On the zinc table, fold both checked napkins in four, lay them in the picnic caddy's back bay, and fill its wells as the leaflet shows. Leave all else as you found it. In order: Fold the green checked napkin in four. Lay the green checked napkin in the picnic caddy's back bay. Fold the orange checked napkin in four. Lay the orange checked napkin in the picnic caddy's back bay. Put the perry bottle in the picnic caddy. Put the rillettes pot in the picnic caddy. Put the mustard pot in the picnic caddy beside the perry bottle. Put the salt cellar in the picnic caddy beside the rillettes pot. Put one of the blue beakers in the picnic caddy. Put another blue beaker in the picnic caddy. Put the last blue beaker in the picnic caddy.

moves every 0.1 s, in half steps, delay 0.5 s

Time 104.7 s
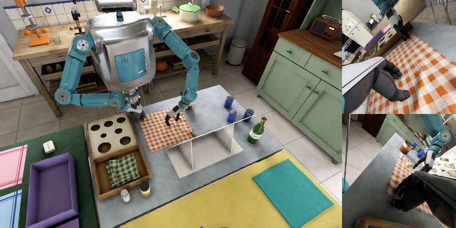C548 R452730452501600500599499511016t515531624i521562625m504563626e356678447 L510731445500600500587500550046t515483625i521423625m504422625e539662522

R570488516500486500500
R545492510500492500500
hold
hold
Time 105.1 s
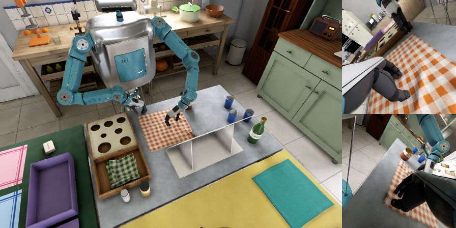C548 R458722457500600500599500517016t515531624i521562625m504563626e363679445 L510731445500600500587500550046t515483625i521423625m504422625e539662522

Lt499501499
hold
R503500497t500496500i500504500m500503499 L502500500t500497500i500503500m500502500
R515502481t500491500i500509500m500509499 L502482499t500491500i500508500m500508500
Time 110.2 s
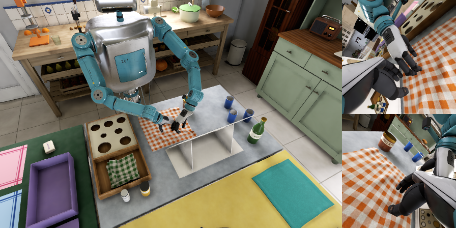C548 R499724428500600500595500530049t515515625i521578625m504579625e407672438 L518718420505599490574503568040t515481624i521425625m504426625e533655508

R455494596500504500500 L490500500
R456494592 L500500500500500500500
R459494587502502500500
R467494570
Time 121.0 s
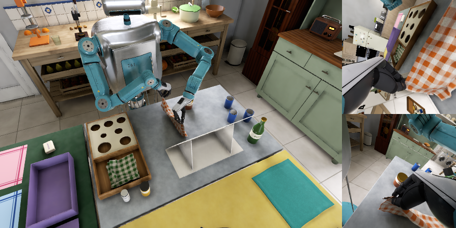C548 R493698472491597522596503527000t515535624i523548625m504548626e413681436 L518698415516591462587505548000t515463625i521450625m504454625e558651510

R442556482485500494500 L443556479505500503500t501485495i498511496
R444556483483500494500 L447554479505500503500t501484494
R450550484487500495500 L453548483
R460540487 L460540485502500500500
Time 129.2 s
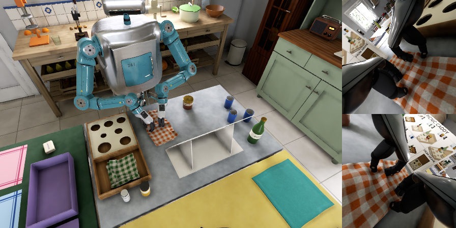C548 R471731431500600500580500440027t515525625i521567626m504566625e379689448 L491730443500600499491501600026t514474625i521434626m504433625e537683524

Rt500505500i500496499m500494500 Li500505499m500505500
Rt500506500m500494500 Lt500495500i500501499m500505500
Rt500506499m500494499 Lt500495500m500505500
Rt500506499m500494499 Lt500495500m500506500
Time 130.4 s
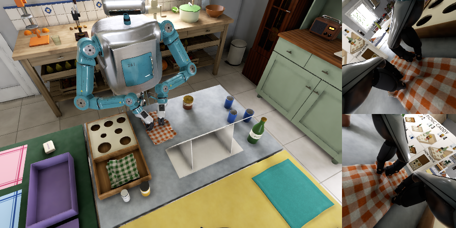C548 R471731432500600500580500440001t516538625i521557625m504552626e379689448 L491730443500600499491501600001t515460625i521442625m504446626e537683524

hold
hold
hold
R496492499 L504490501
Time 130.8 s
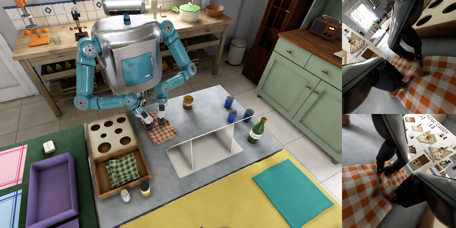C548 R471730431500600500580500440000t516538625i521554626m504552626e379689448 L491730443500600499492501600000t515459625i521444625m503447626e537683524

R498472500 L504470501
R500448498 L502446500t501486495
R500436498 L501438502
R500442500 L502444500
R500458500 L502458499
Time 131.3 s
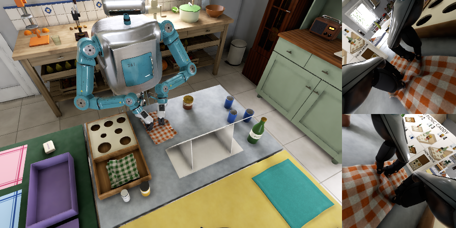C548 R471730432500600500580500440000t515538625i521554626m504552626e379689448 L491730443500600499491501600000t515459624i521444625m503448625e537683524

R500478500 L500476500
R500492500
hold
hold
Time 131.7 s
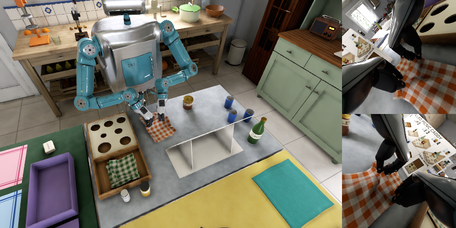C548 R471718432500600500580500440000t516539625i521554626m504551626e381689445 L491718443500600499491501600000t516458624i521443625m503448625e539681521

hold
R500476500 L500478500
R500450500 L500452500e509484479
R500422498 L500424498
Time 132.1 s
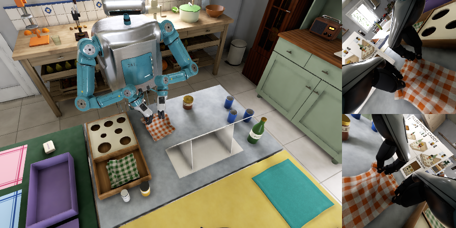C548 R471715432500600500580500440000t516539625i521554626m504551626e382688445 L491715443500600499491501600000t516458624i521443625m503448625e539681520

R499406494498498500500 L501408494500498500500
R506402475497490497500 L505404481497494497500
R510410455493484496500 L505412462494490492500
R515432434489476493500 L507436444492488492500
R518458422487472493500 L509458434490486491500
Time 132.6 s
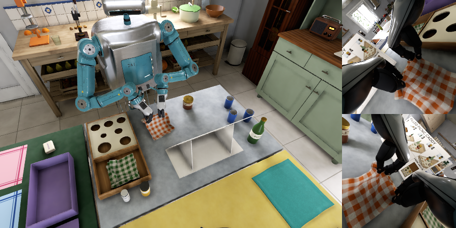C548 R471708432500600500580500440000t516539625i521554626m504551626e385687442 L491708443500600499491501600000t516458624i521443625m503448625e540678517

R516476430488476491500 L507476442490486491500
R512488449491482494500 L506488458492490492500e488482471
R506496473495490497500 L503496478
L502498492498498500500
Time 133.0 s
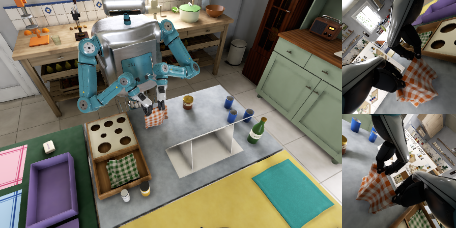C548 R473689425503600496585495447000t516539625i521554626m504551626e391681432 L492689437503600496486505599000t515458624i521443625m503448625e538672505

hold
hold
hold
hold
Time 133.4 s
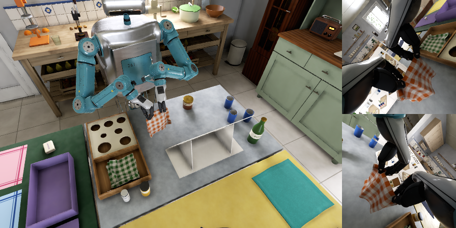C548 R476684413508599490591489461000t516539625i521554626m504551626e389677428 L494685427509599491479511597000t515458624i521443625m503448625e535669499

hold
R500502502
hold
hold
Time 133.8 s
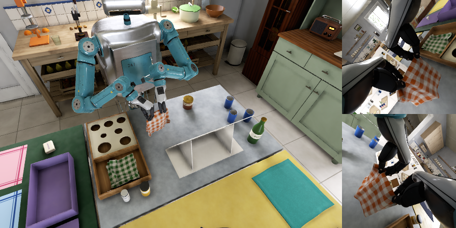C548 R477684411509599489592488462000t516539625i521554626m504551626e388677427 L494685426509599490478512597000t515458624i521443625m503448625e535669498

hold
hold
hold
hold
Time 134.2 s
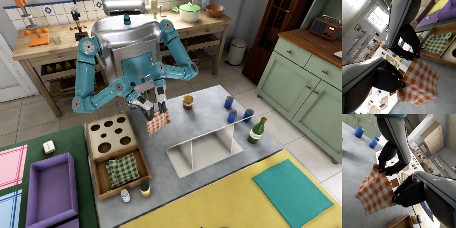C548 R477684412509599489592488462000t516539625i521554626m504551626e388677427 L494685426509599490478512597000t515458624i521443625m503448625e535669498

B500497496
B499487484
L498500500 B498473467
B497460451
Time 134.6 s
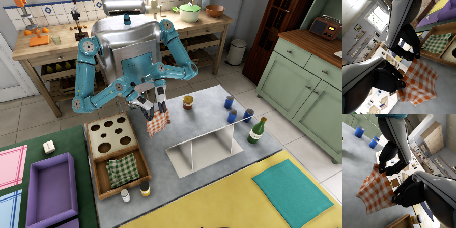C548 R477684412509599489592488462000t516539625i521554626m504551626e388677427 L494685426509599490478512597000t515458624i521443625m503448625e535669498

B497452441
B496451440
B496456445
B497465456
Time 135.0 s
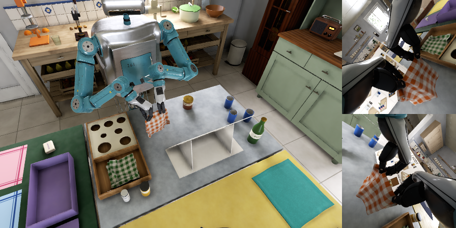C548 R473684410508599489591488461000t516539625i521554626m504551626e384677427 L491685424508599490480512597000t515458624i521443625m503448625e533669495

B499479473
L506500501500500500500
hold
L506500501
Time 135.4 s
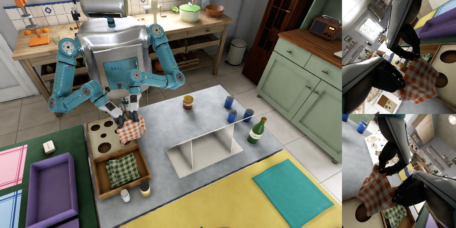C548 R435684397507599488583488446000t516539625i521554626m504551626e352677429 L455685408507599489496511599000t516458624i521443625m503448625e509669471

hold
hold
hold
hold
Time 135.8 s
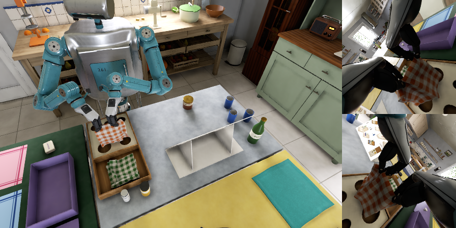C548 R415684393506599487578487439000t516539625i521554626m504551626e335677432 L435685402506599488505511599000t516458624i521443625m503448625e495669460

hold
hold
hold
hold
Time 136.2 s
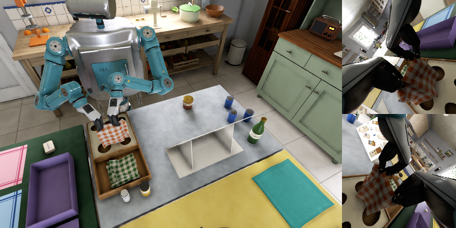C548 R416684393506599487578488439000t516539625i521554626m504551626e335677432 L436685402506599488505511599000t516458624i521443625m503448625e496669460

hold
hold
hold
hold
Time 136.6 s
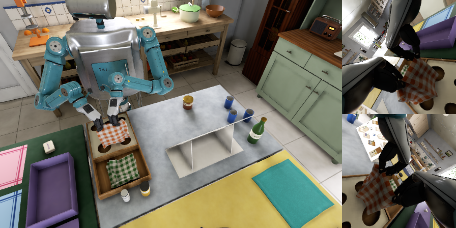C548 R415684393506599487578488439000t516539625i521554626m504551626e335677432 L436685402506599488505511599000t516458624i521443625m503448625e496669460

hold
hold
hold
R507512481496500499500 L507510481496500499500
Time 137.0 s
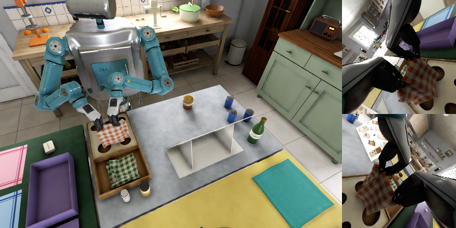C548 R415684393506599487578488439000t516539625i521554626m504551626e335677432 L436685402506599488505511599000t516458624i521443625m503448625e496669460

R515524462493500496500 L515524462493500496500
R523536444491500496500 L523536444489500495500
R529544431489502495500 L527542430487502495500
R530548425485502492500 L528546424487502495500
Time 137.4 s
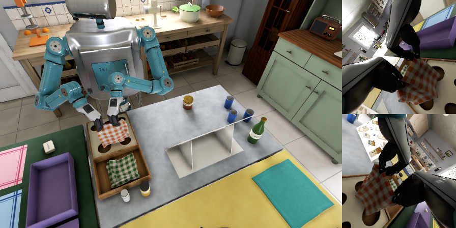C548 R416684393506599487578488439000t516539625i521554626m504551626e335677432 L436685402506599488505511599000t516458624i521443625m503448625e496669460

R530548425485500492500 L530548425485502494500
R529548427487500493500 L529548429485502494500e500500500
R530548431487500495500 L529548431486502497500e495498497
R528550435489500495500 L526548434490500498500e489500493
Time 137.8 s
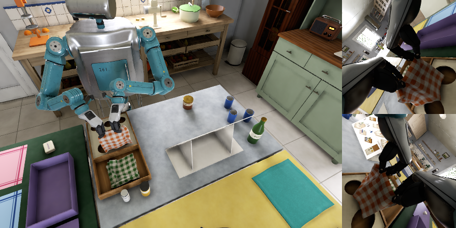C548 R420691382508598481577482439000t516539625i521554626m504551626e338678433 L440691391509598481506518598000t516458624i521443625m503448625e497669461

R527548438491500496500 L525548438490500498500e483500492
R526546440493500496500 L524546440490500498500
R526546442493500496500 L524546442492502498500
R524546448 L522546448
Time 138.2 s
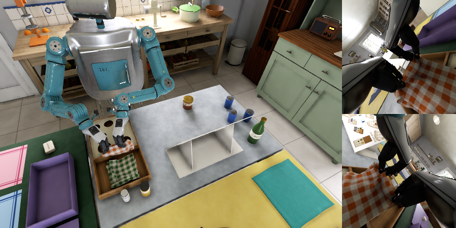C548 R426701366512595473576473441000t516539625i521554626m504551626e344679432 L447701375513595472508527596000t516458624i521443625m503448625e497669461

R521544454497500497500 L519544453496500499500
R520544459 L517542461
R516542467 L514542468
R509538479 L509540479
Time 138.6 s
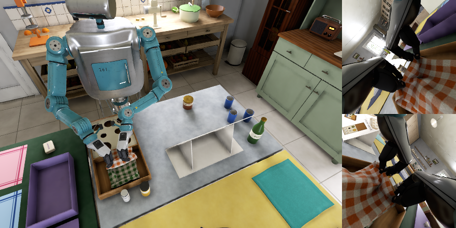C548 R432711353514594468576469443000t516539625i521554626m504551626e352677429 L452711362515593467508532594000t516458624i521443625m503448625e492669459

R504536491498502500500 L502536490
R500524498 L499522498
hold
L500502502
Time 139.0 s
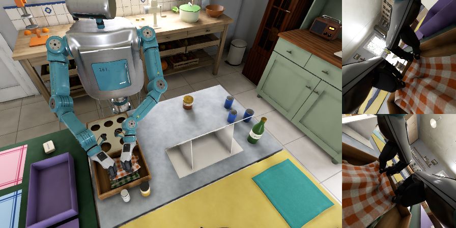C548 R436721345515593467575467443000t516539625i521554626m504551626e361673426 L456721354515593466509533594000t516458624i521443625m503448625e485668456

hold
L502502500
hold
Rt500513495i500493497m501495497 Lt501489496i500506498m501504498
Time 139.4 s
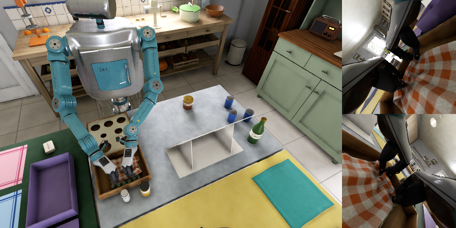C548 R436725343515593466575466443000t516539625i521554626m504551626e364673425 L456725352515593466509533594000t516458624i521443625m503448625e481668455

Rt500503498i500501499m500504499 Lt500500498i500499499m501496499
Rt499491499i500510500m500511500 Lt500512500i500492501m501489500
Rt499487500i500513500m500514499 Lt499516501i500490501m500489500
Rt499486500i500512500m500512499 Lt499515501i500491501m500488500
Rt500493500i500505500 Lm500493500
Rm500503500 Lt500503500m500497500
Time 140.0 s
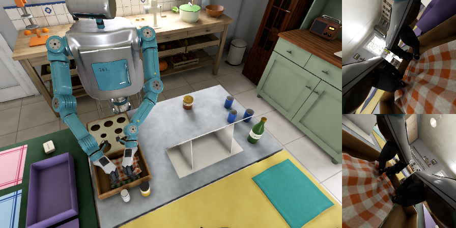C548 R436725343515593466575467443000t516539625i521554625m504551626e364673426 L456725352515593466509533594000t516458624i521443625m504447626e481668455

hold
hold
hold
hold
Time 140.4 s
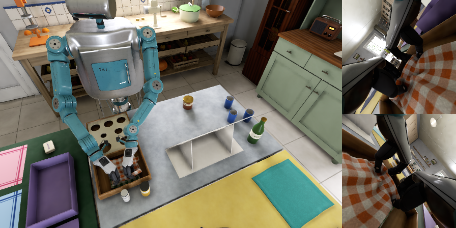C548 R436726343515593466575467443021t515529624i521566625m504564625e364673426 L456726352515593466509533594021t515471624i521434626m504436625e481668455

hold
R502500500
hold
R502498499
hold
R500500500
hold
R499490504t500497500i500503500m500503500 L498488501t500503500i500497500m500497500
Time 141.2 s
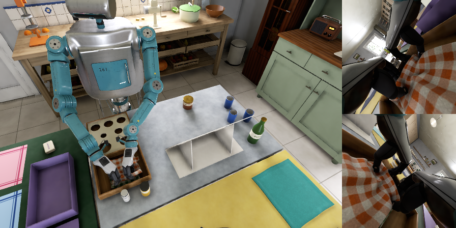C548 R436726344515593466575467443026t515526624i521567625m504567625e364673426 L456726352515593466509533594026t515474624i521432626m504433625e481668455

R496468507 L496468507
R488444518 L495444521
R474428531 L495428540e564500517
R459424544 L494424560
R446430553 L495430575
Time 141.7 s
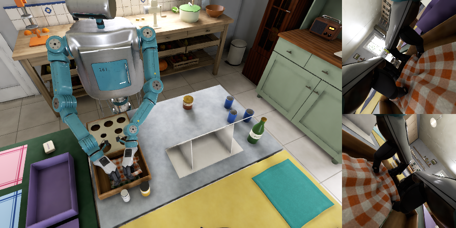C548 R437725343515593466575467443026t515526624i521567625m504567625e364673426 L456725352515593466509533594027t515474624i521432626m504433625e481668455

R439438558 L497438582
R439442558 L497442582
R447450551 L497450573e540498524
R460462538 L499462557
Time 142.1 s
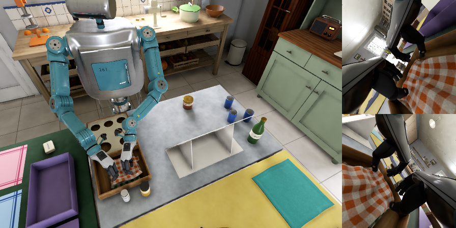C548 R434715347515593465575466443031t515523624i521570625m504570625e357676427 L455715357515593466508534594032t515477624i521429626m504430625e489668458

R476478523 L500476535
R489492510
L500498502
R500500500
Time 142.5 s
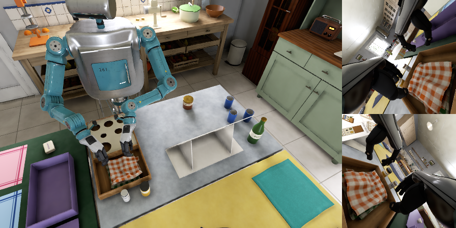C548 R421699360515592465575466443032t515523624i521570625m504570625e337678433 L454700375515593465509534594032t515477624i521429626m504430625e504670466

hold
B500501501
B500508509
B501520523
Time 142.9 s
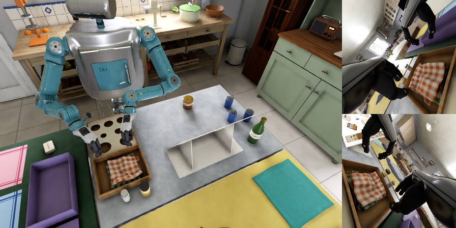C548 R416695365515593465575466443032t515523624i521570625m504570625e334678434 L454695382515593465509534594032t515477624i521429626m504430625e506669467

B501534538
B501546551
B501554561
B501558566
B501559567
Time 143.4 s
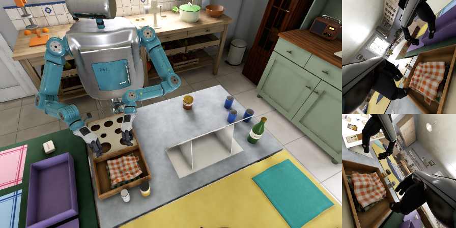C548 R421695365516593466576466444032t515523624i521570625m504570625e340678433 L458695383516593466507533594032t515477624i521429626m504430625e511669471

B500556563
B500549556
B501539545
B501526531
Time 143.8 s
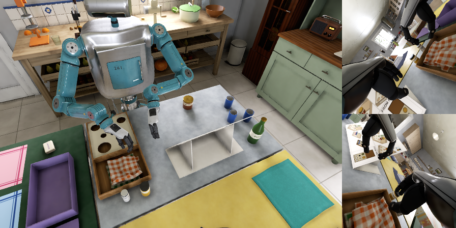C548 R458695373521593469583467455032t515523624i521570625m504570625e366678429 L493695396520593469494533594032t515477624i521429626m504430625e531669489

B500512515
B502506509
B507512517
B513526533
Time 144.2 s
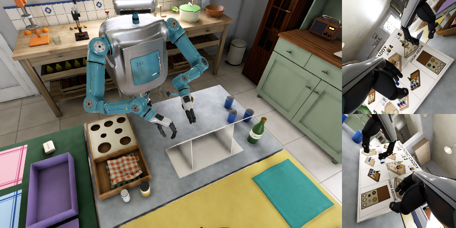C548 R512695396526593473591467474032t515523624i521570625m504570625e413678431 L542695425526593473474533591032t515477624i521429626m504430625e560669526

B518538548
B522547560
B524552566
B524554568
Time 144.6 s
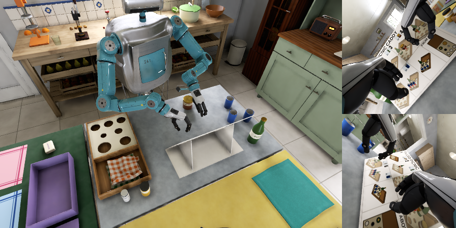C548 R524695402528593475592466479032t515523624i521570625m504570625e422678431 L551695433528593475469533589032t515477624i521429626m504430625e565669534

B523552566
B521546560
B518538549
B513527535
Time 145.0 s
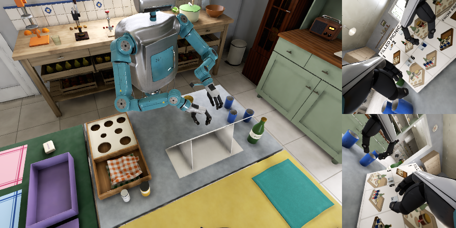C548 R562695420532593480594466493032t515523624i521570625m504570625e461678433 L585695455532593480456533583032t515477624i521429626m504430625e583669559

B507515520
hold
hold
hold
